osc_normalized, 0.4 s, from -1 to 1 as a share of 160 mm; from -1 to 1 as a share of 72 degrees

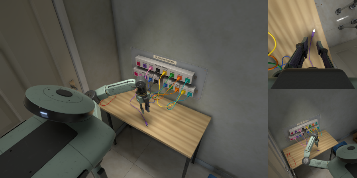R 666 -14 152, -4 -14 -99, -92 38 -2, 27. Base. Camera -69 -520 1123, 59 48 -65, 59 -81 -6

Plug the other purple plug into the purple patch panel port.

[0.010, -0.020, -0.473, -0.055, 0.047, -0.205, 0.55, 0.000, 0.000, 0.000]
